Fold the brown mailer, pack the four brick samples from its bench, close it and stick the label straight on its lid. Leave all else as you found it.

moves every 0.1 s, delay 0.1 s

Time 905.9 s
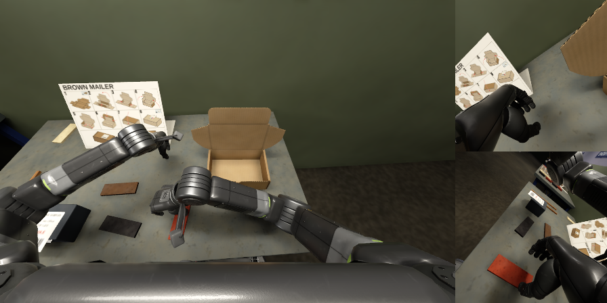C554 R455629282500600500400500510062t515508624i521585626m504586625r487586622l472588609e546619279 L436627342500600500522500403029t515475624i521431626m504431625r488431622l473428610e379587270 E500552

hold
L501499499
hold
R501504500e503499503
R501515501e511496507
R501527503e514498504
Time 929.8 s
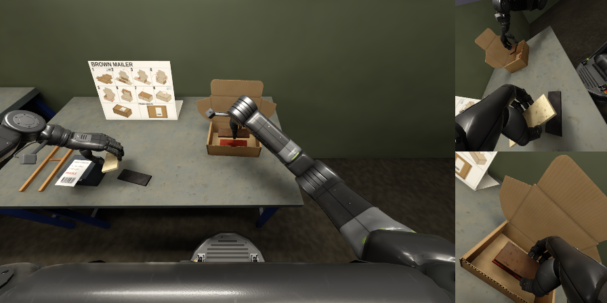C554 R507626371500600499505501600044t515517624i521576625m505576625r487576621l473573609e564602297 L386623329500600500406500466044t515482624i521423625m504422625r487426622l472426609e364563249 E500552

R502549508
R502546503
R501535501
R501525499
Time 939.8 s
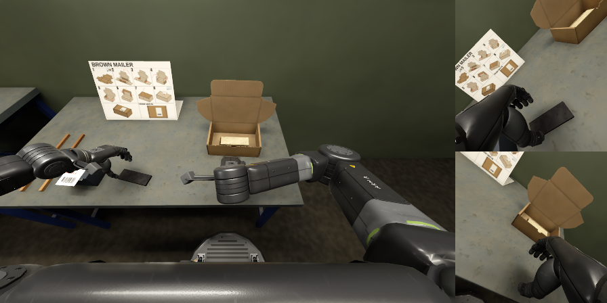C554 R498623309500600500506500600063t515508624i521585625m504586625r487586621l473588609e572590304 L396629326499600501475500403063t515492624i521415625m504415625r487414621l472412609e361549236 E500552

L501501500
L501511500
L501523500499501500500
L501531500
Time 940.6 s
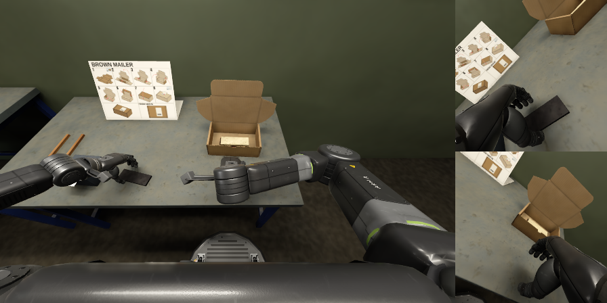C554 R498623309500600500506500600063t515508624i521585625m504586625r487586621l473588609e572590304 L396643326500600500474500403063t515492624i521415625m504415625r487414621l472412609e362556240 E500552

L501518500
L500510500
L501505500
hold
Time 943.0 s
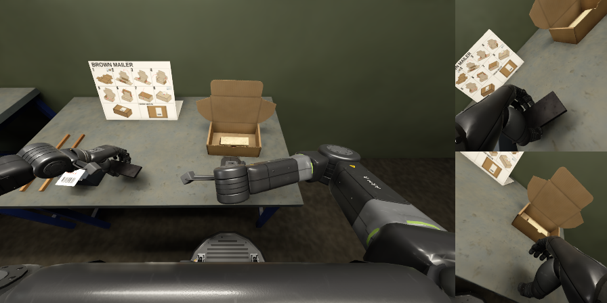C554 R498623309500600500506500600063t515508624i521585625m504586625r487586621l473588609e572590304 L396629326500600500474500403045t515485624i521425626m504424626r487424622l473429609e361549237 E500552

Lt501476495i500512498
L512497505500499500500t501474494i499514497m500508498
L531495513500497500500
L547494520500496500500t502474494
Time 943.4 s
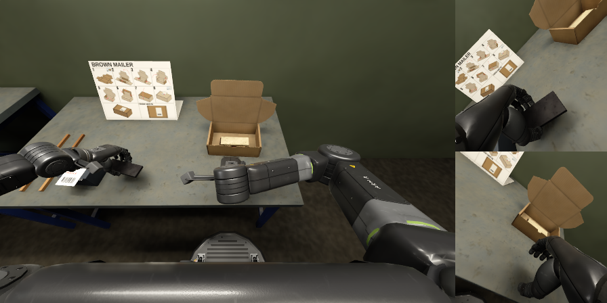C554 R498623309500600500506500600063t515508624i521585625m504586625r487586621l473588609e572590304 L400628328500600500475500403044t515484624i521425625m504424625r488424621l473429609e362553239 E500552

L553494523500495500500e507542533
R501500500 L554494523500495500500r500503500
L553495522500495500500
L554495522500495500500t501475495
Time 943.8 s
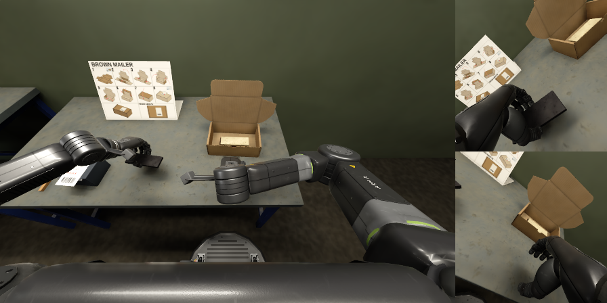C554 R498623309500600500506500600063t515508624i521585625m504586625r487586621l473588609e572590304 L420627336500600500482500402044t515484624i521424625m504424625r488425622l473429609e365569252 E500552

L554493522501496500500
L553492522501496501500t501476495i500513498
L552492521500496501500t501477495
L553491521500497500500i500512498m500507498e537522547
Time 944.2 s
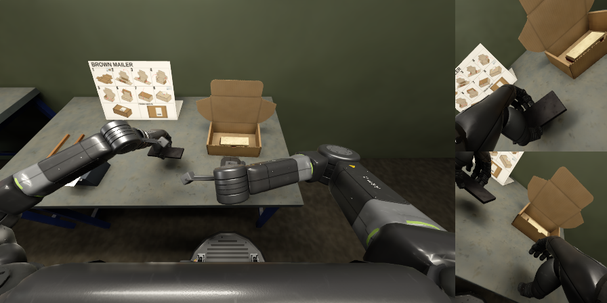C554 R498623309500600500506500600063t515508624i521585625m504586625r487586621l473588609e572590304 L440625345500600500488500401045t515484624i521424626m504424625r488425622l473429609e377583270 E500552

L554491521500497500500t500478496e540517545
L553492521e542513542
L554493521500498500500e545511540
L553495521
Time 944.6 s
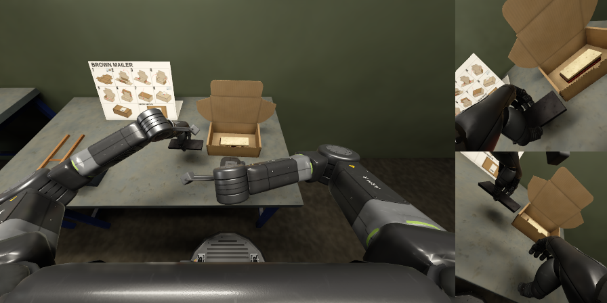C554 R498623309500600500506500600063t515508624i521585625m504586625r487586621l473588609e572590303 L460622353500600499491499400045t515484624i521424626m504424625r488425622l473429609e393589286 E500552

L554496520501498500500
L554497520
L554499519
L554501519500499500500
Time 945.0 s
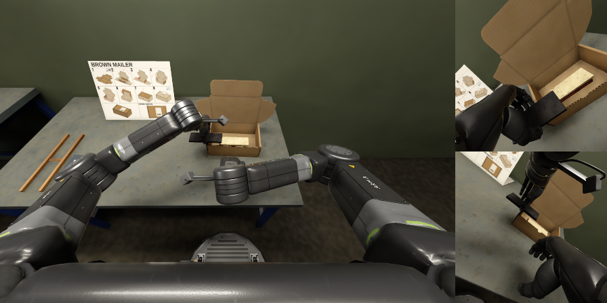C554 R498623309500600500506500600063t515508624i521585625m504586625r487586621l473588609e571590303 L481622361500600500493500400045t515484624i521424626m504424625r488425622l473429609e412591298 E500552

L554503519
L553504519e551495518
L553505519e551493515
L542514516e543496509
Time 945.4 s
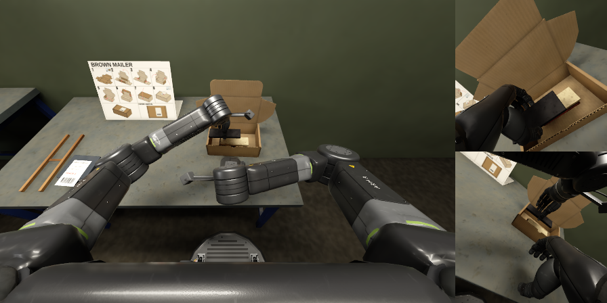C554 R498623309500600500506500600063t515508624i521585625m504586625r487586621l473588609e571590303 L498623368500600499494499400045t515484624i521424626m504424625r488425622l473429609e427591304 E500552

L524527513e527504500
L506535509e511510495
L499533506
L498528503
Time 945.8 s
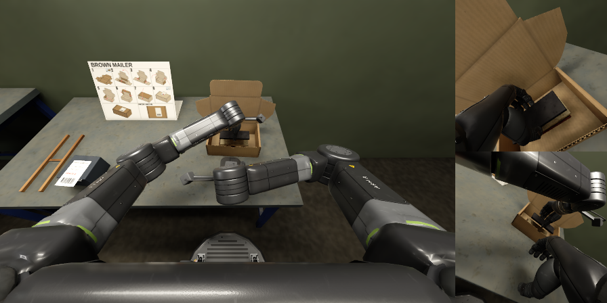C554 R498623309500600500506500600063t515508624i521585625m504586625r487586621l473588609e571590303 L507635373499600499493499400045t515484624i521424626m504424625r488425622l473429609e439592305 E500552

L499521501
L499516499
L499510499
L499505499
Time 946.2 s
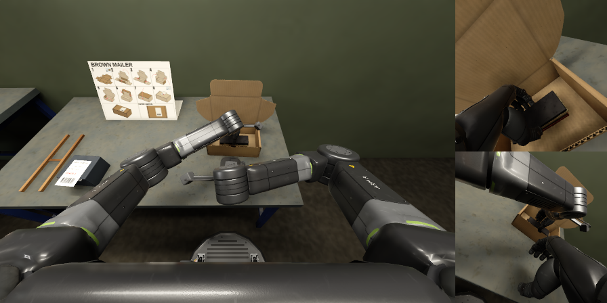C554 R498623309500600500506500600063t515508624i521585625m504586625r487586621l473588609e571590303 L507642373500600500493500400045t515484624i521424626m504424625r488425622l473429609e440595303 E500552

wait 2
L500500499t500488498i500506499m500504499r500501500
Lt500501500i500501500m500501500r500501500
Li500499500m500499500r500499500l500499500
Lt500501500i500498500m500498500r500498500l500498500
Lt500501500i500497500m500497500r500497500l500497500
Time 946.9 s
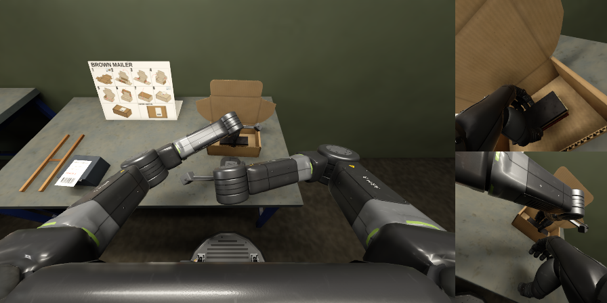C554 R498623309500600500506500600063t515508624i521585625m504586625r487586621l473588609e571590303 L507643373500600500493500400049t515487624i521422626m504423625r488423622l473427609e440595303 E500552

Lt500502500i500497500m500497500r500497500l500496500
Lt500507500i500492500m500492500r500491500l500487500
Lt500506500l500489500
Lt500503500
Li500499500l500497500
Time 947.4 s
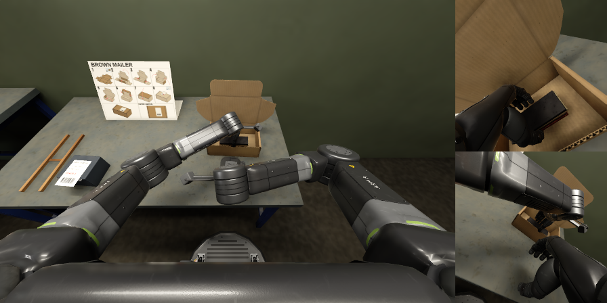C554 R498623309500600500506500600063t515508624i521585625m504586625r487586621l473588609e571590303 L507643373500600500493500400062t515492625i521415626m504415625r488415622l473415609e440595303 E500552

L500496499l500497500
L499490499
L499481499
L499473497
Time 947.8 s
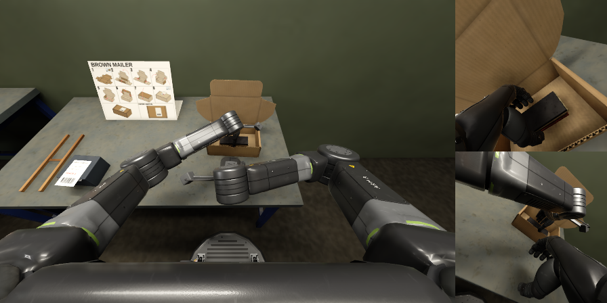C554 R498623309500600500506500600063t515508624i521585625m504586625r487586621l473588609e571590303 L507640373500600500494500400063t515492625i521414626m504414625r488414622l473412609e440594303 E500552

L500467496
L500465495
L498470486503501499500e487493503
L495479469507504498500e472504495
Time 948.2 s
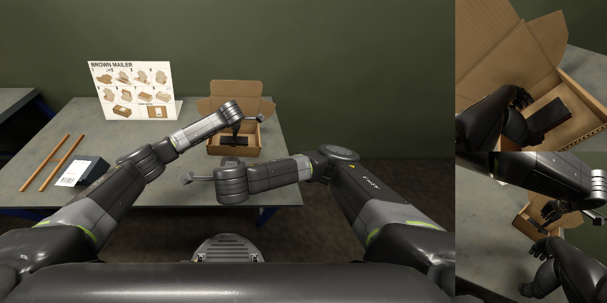C554 R498623309500600500506500600063t515508624i521585625m504586625r487586621l473588609e571590303 L507628371500600501493501400063t515492625i521414626m504414625r488414622l473412609e437591305 E500552

L492487459510508497500
L491492462512510496500
L491492474513511495500
L492493485514511494500
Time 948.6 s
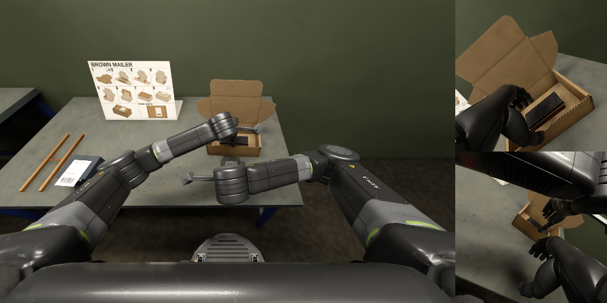C554 R498623309500600500506500600063t515508624i521585625m504586625r487586621l473588609e571590304 L504624359506598516482517403063t515492625i521414626m504414625r488414622l473412609e423596300 E500552

L493493493514511494500
L494494497514511495500
L494496498514510495500
L495498499514510495500
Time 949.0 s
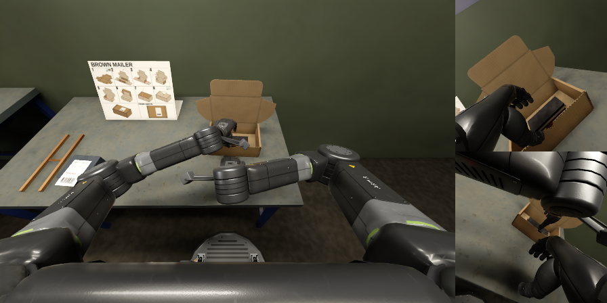C554 R498623309500600500506500600063t515508624i521585625m504586625r487586621l473588609e571590303 L502621358517593533471537412063t515492625i521414626m504414625r488414622l473412609e413598294 E500552

L497505504513510495500
L502513513513511495500
R502491508500499501500e506485506 L503516515511508496500e496508490
R504476524501497502500e516460515 L502511509
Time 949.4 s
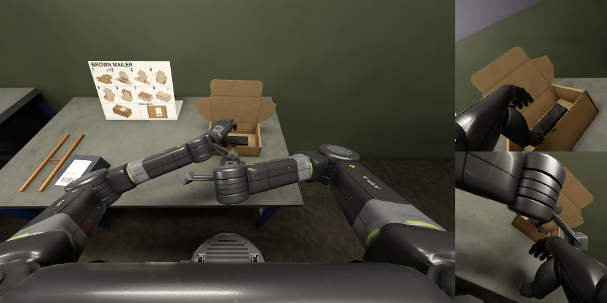C554 R498622310499600500506500600063t515508624i521585625m504586625r487586621l473588609e572589304 L502625362527585545463552424063t515492625i521415626m504414625r488414622l473412609e408601289 E500552

R506463539502495503500e524447516 L501502503
R507459543501494504500e526454509
R508459544501494505500e527467501 L501499499500501500500
R509459543502493505500
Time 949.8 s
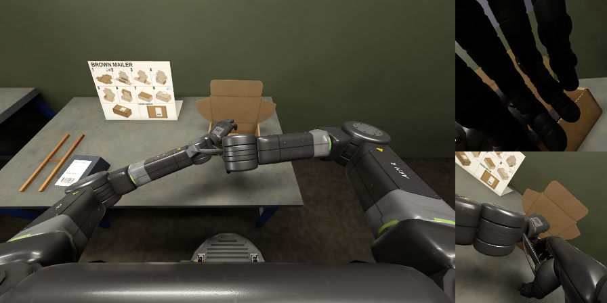C554 R500608326495600501499499600063t515508624i521585625m504586625r487586621l473588609e581572308 L503626363529584546462554425062t515492625i521415626m504414625r488414622l473412609e408602288 E500552

R510459544503492506500
R511460544503490507500
R512462545503488509500e525493490
R512462546504486511500
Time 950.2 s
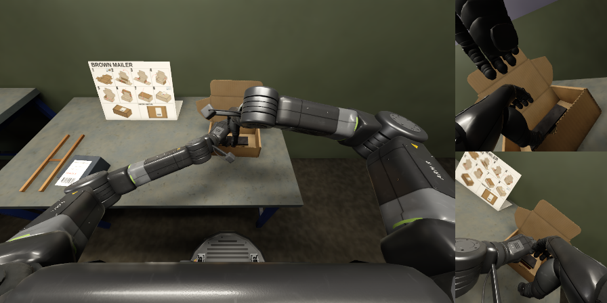C554 R503595341487599503488496599063t515508624i521585625m504586625r487586621l473588609e588566306 L503626363529584546462554425062t515492625i521415626m504414625r488414622l473412609e408601288 E500552

R511463546504485512500
R508463546504485511500
R505467549504485511500
R504473552504487510500
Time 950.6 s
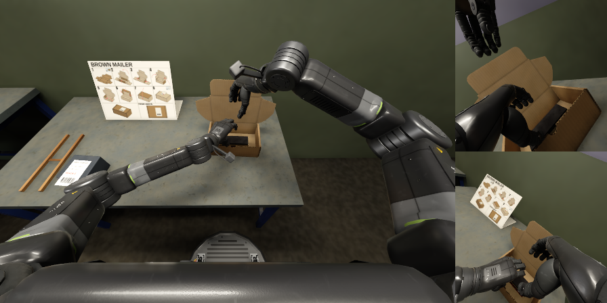C554 R506579361471596503468487594063t515508624i521585625m504586625r487586621l473588609e595563303 L502626363529584546462554425062t515492625i521415626m504414625r488414622l473412609e407601288 E500552

R504481543503490508500
R502490523
hold
hold
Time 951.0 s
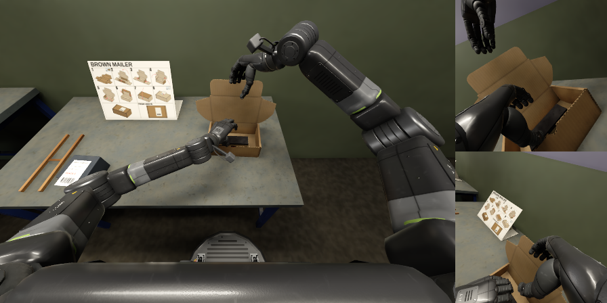C554 R508574373464593502460483590063t515508624i521585625m504586625r487586621l473588609e592563305 L503626363529584546462554425062t515492625i521415626m504414625r488414622l473412609e407601288 E500552

hold
R500500499
hold
L499500499
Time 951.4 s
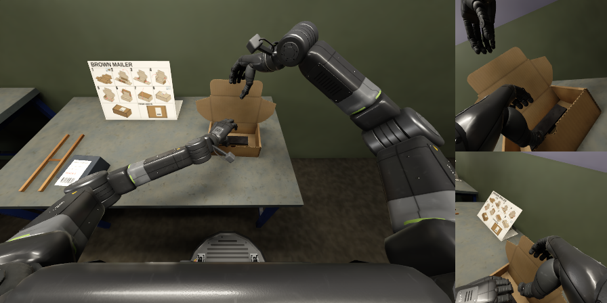C554 R508574373464593502461482590063t515508624i521585625m504586625r487586621l473588609e593563305 L502626363529584546462554425062t515492625i521415626m504414625r488414622l473412609e407601288 E500552

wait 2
L499499499t503498500i500497500
Lt528482499i501481497m500490501r500496500l500499500
Lt551459487i503462488m500467498r499486499l498496498
Lt550438469i505453477m501446487r497463492l492481490
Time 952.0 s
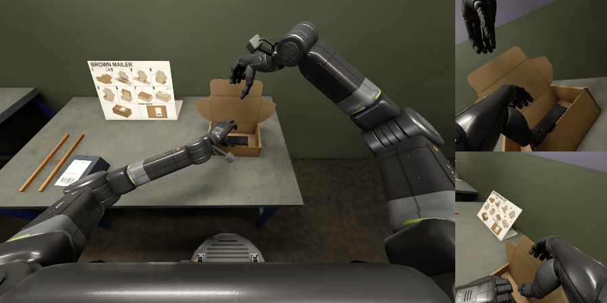C554 R508574373464593502461482590063t515508624i521585625m504586625r487586621l473588609e593563305 L502626363529584546462554425062t533482625i522402624m504408626r487411622l473411609e407601288 E500552

Lt520429456i504464477m501451481r495450479l490474484
Lt490443462m501472483r496460478l489469476
Lt482468478i501492491m500489491l494481483
Lt488489493i501497496m500493492r499493493l497489488
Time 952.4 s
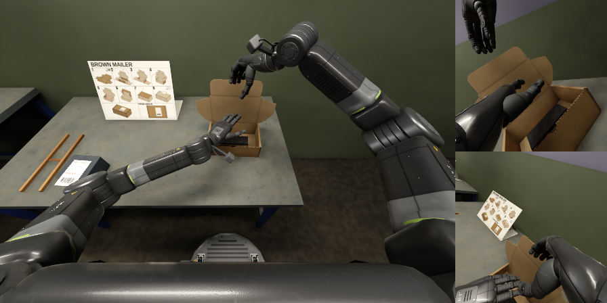C554 R508574373464593502461482590063t515508624i521585625m504586625r487586621l473588609e593563305 L502626363529584546462554425033t565404579i526359600m504353608r483359601l462383592e407601288 E500552

Lt494496499l499496496
Rt505503501i500504500 Lt497498500
Rt531519499i501516498m500511502r500504500l499501500 Ll499498497
Rt551543486i503539488m500528501r499516499l497506498 Lt499499499m500499500l500500499
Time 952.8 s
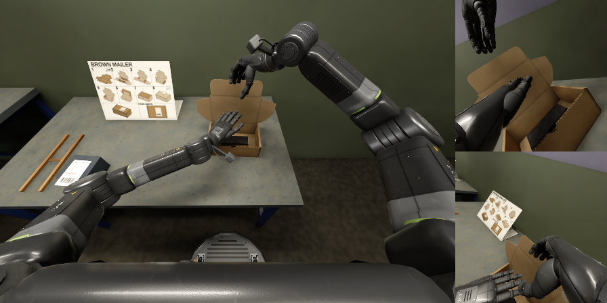C554 R508574373464593502461482590063t519510625i521588625m504586625r487586621l473588609e593563305 L502626363529584546462554425030t556397575i527357597m504347602r482355597l460377585e407601288 E500552

Rt548564468i505547477m500549490r497538492l493515493 Ll500501500
Rt518571455m500548481r497545484l490527483 Ll500501501
Rt488557462i502516487m500536478r497535482l491526481
Rt485530479i501508492m500517486r499516489
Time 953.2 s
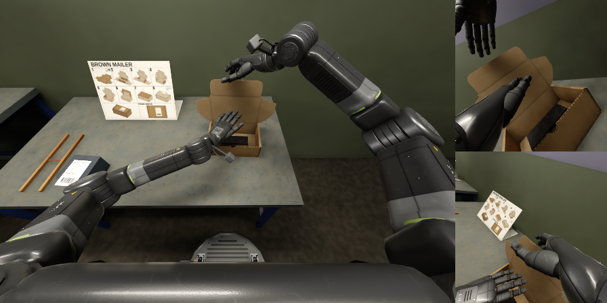C554 R508574373464593502461483590041t573583588i526636604m504641614r484630611l464610598e593563305 L502626363529584546462554425029t556396574i527357597m504346602r482355597l460377585e407601288 E500552

Rt492510492i501506494m500508492r499510491
Rt494503499r499506493l499503496
R499507501499500500500 L500499504
R499522504498500500500r500500499 L500500514
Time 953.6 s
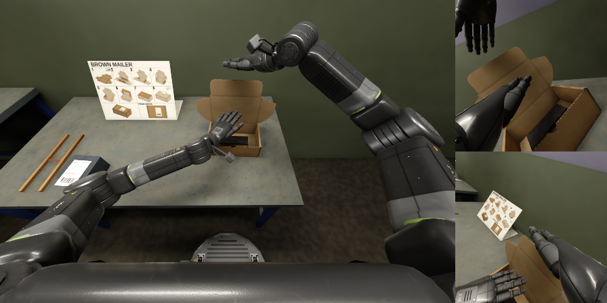C554 R508574373464593502461482590030t558603574i527644597m504653602r483644599l460621587e592563305 L502626363529584546462554425029t556396574i527357597m504346602r482355597l460377585e407601288 E500552

R499532505497500500500r500499500l500501499e499512498 L501500520
R500530504r500503496 L501499520
R501520501 L501498513
R501514498
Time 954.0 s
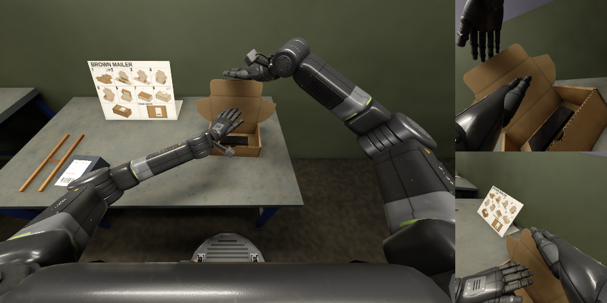C554 R507585375464593500461485591030t556603575i527644597m504653602r483641602l460623585e592568304 L502626370529584546462554425029t556396574i527357597m504346602r482355597l460377585e410600291 E500552

R499511492503500500500
R498510483506500500500r499503496
R498510476508500499500r499503496 L499499499
R499511473508500499500r499502496
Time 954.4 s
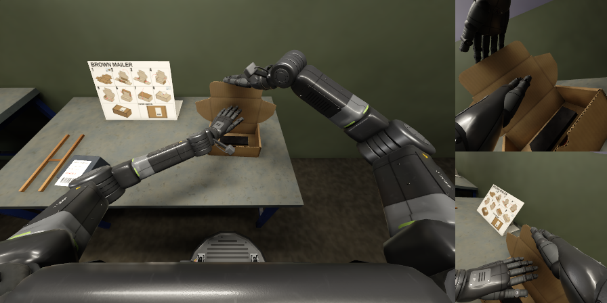C554 R507589372464593505461480590030t556603575i527644597m504653602r483644599l460623585e596571301 L503626370529584546462554425029t556396574i527357597m504346602r482355598l460377585e410600291 E500552

R498512472506500499500r499502496l500500499 Lm500499499
R498511473504500500500r500502496
R498511476r500501496 Lm498499498
R498512479501500500500l500500501 Lm497499498
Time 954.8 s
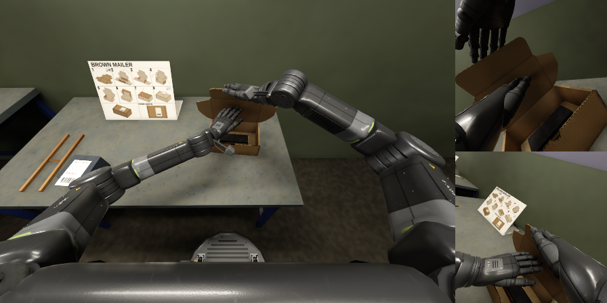C554 R507593362465593513461473588030t556603575i527644597m504653602r481646597l460623585e600576296 L503626370529584546461555426029t556396574i527357597m507348604r483356598l460377585e410600291 E500552

R498514481l500499501 Lm496498498
R498515483r501499501l500499502 Lm495497496
R499517485r500501501l500497503
R499517488r500500502l500498503 Lm494498497r500499499
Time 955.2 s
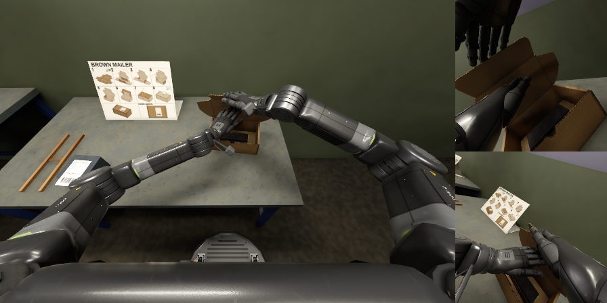C554 R506598356465593514460472587030t556603575i527644597m504654601r482645596l460625582e602579294 L503627370529584546461554426028t556396574i527357597m507349605r482355598l460377585e410600291 E500552

R500518490501500500500l500497504 Lm494496494
R500517493505500500500l500497504e504510491
R500517495506501500500m500499502e504511491 Lm495495493
R500516497504501500500r500498502 Lm495495492r499498498
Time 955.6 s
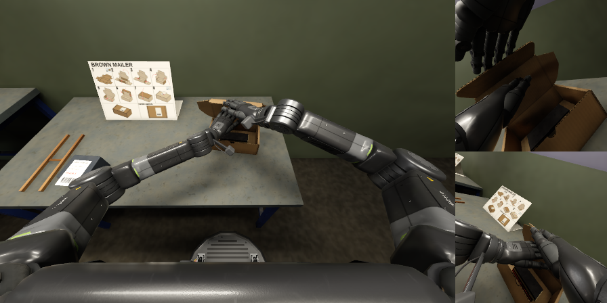C554 R506604353465592518460468586030t556603575i527644597m504654601r482646596l460625583e603583291 L503627370529584546461554426028t556396574i527357597m505350606r482356598l460377585e410600291 E500552

R500514497 L497499491m495495491
R500511498m501500500 L493500473m495495491r500498497
R500509499m500499501r500498503l499496504 L488501455m497495491r500501500e478509476
R500509500m500501499 L482501444m503500500r501501501e471509470
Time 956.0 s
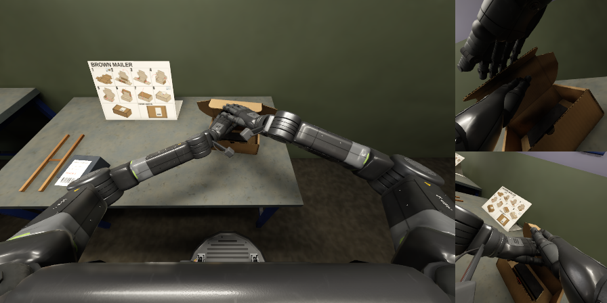C554 R506608353465591521460465585030t556603575i527644597m505654602r483646596l461624584e603586289 L501627364529584546461554425030t556396574i527357597m500345598r482354596l460377585e406602286 E500552

R500510501m500500499l499496504 L472499450m504500502e465502468
R501514503l499496504 L460500465m503503505e459493468
R501515506r499499501 L451499483e457482471
R501516509 L447498494e458475474
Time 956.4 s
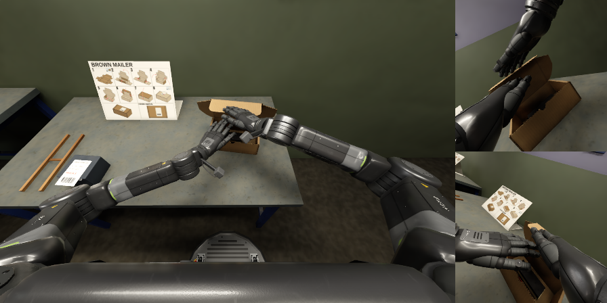C554 R506612354465591522460465585030t556603575i527644597m505653602r483645597l461622586e603587289 L489627348529584547462555425030t556396574i527357597m504346600r483355597l460377585e391600275 E500552

R501512508l498497503 L458497500m501500501e469478481
R501508505 L478497502e484487491
Rr499498502l499498502 Le495496498
L500499500500500500500
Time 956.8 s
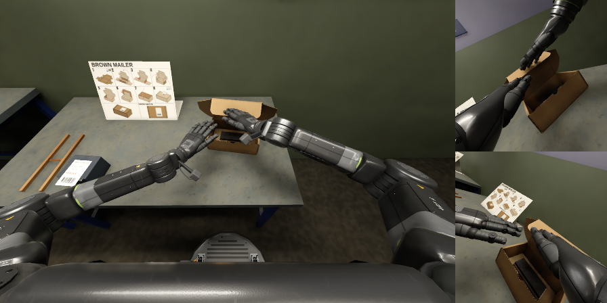C554 R506615356466591522460465585030t556603575i527644597m505653601r482646597l460621587e603588289 L476626348529584546462554425030t556396574i527357597m504346601r483355597l460377585e383595270 E500552

Rl500499501
Rr500497503
R502498491l499500500 L500498503498497498500
R505491472l500501500 L498493509493492495500
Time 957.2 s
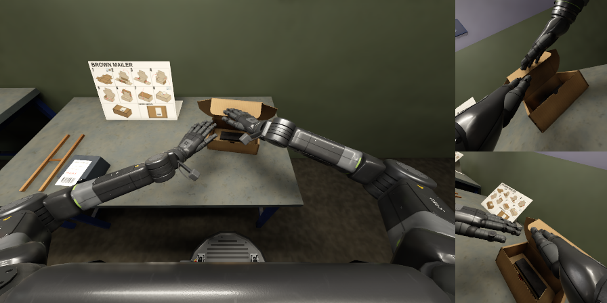C554 R506615356466591522460465585030t556603575i527644597m505653601r482645597l460621587e603588288 L476626348529584546462554425030t556396574i527357597m505346602r483355597l460377585e383595270 E500552

R509487465497502503500 L496489514489488492500
R515489478494506509500r499497503l501500500 L496487513487487491500
R518492497491509513500l500501498 L496490509486487491500
R519492508490510515500r500501499 L496492506486488490500
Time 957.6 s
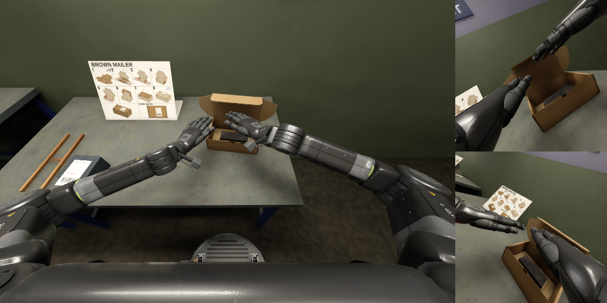C554 R509612346462590520465466587030t556603575i527644597m505653601r482643599l460622587e608589283 L475623352531586539477547415029t556396574i527357597m505346602r483355597l460377585e385594273 E500552

R518493509490510516500r500503498l500501499 L496494505486489490500
R518494506490511516500 L495494504485490489500
R519495502490511516500 L495493505485491488500
R520496500491511515500 L494493506485493487500e498490506
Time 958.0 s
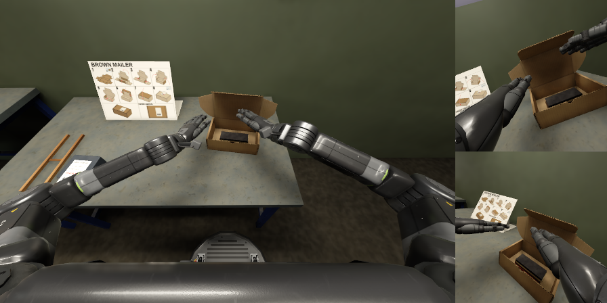C554 R516609349444582514486474596030t556603575i527644597m505653601r482645598l460623585e613589276 L473621353540588526498529404029t556396574i527357597m505346602r483355597l460377585e386593276 E500552

R520496498491511516500 L494492507485494486500
R521497498491511516500 L494491509486495485500
R522497498491511516500e514495480 L494490512487496484500
R523496500491510516500e514494481 L493489515488497483500
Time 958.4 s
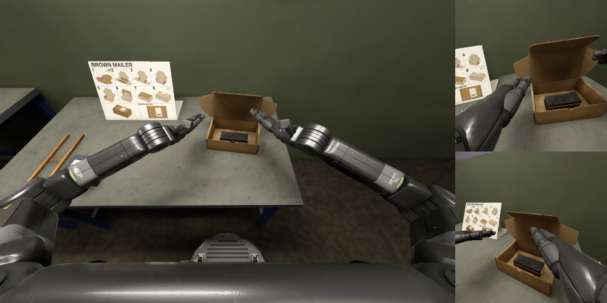C554 R523608349432572514503484599030t556603575i527644597m505653601r482645598l460623585e617589270 L472618356552584514509511401029t556396574i527357597m505346602r483355597l460377585e385590278 E500552

R523495502491510515500e512494483 L493487517489497482500
R524495505490511516500e510496485 L493485519490497481500
R523493509490511515500 L494483521491498481500
R523492514490511516500 L494482524491498481500
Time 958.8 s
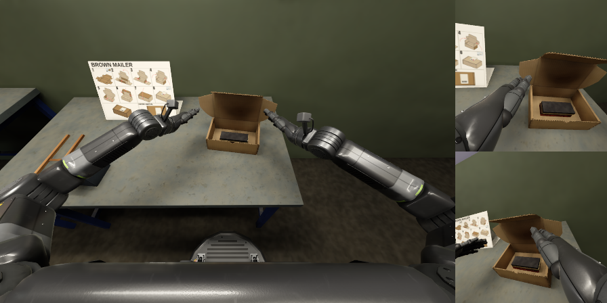C554 R532605350419556517521500598030t556603575i527644597m505653601r482645598l460623585e622587262 L470612363573569503513491401029t556396574i527357597m505346602r483355597l460377585e385587280 E500552

R523490520491510515500 L494479527492497480500
R523489527491511516500 L494479529492496480500
R523486534491511516500 L495477531493496480500
R522483541491511516500 L496475533494496480500
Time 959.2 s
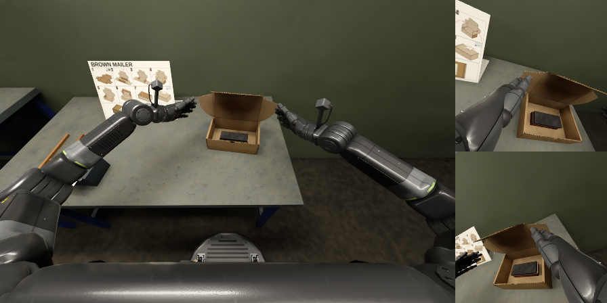C554 R541601359412541523533518593030t556603575i527644597m505653601r482645598l460623585e623586263 L468604373588548500512476404029t556396574i527357597m505346602r483355597l460377585e388587284 E500552

R519484538492509513500 L497478528495496483500
R510490523 L498486516497498490500
R503496507499502502500
hold
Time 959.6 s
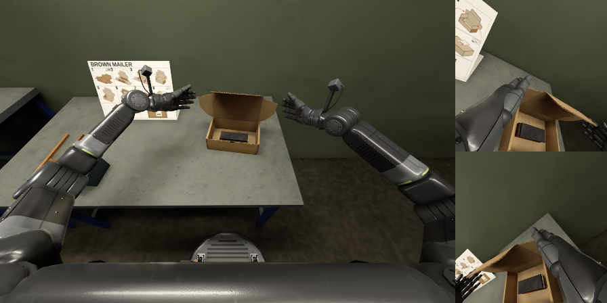C554 R547596371409530528537532587030t556603575i527644597m505653601r482645598l460623585e620586267 L468597382595530500510468406029t556396574i527357597m505346602r483355597l460377585e393588287 E500552

hold
hold
hold
L500500500
